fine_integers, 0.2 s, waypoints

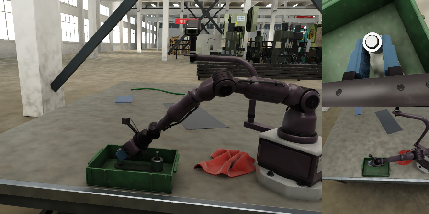R 456 -444 829, 36 -65 -66, -87 -49 1, 22. Camera 906 404 1259, -58 -78 -24, -80 59 2
45628,-44415,82944,21937,-12761,9808,2169

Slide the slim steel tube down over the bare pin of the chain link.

45627,-44415,81943,21930,-12766,9824,1
